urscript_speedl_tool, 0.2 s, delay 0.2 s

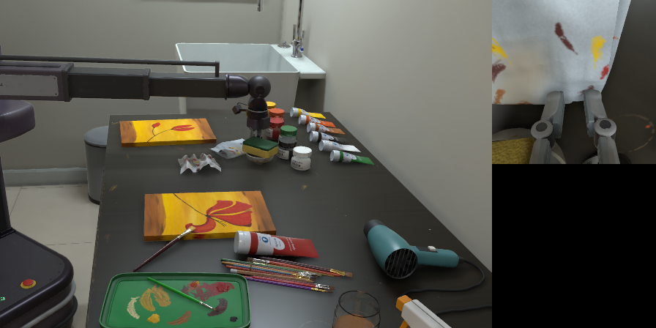R 62 650 1586, 0 100 0, 67 0 74, 16. Camera 666, 2 41 91, 100 -5 0

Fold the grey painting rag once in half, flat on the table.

speedl(in_tool([0.000, 0.000, -0.082, 0.00, 0.00, 0.00]), a=5)
rq_move(197)
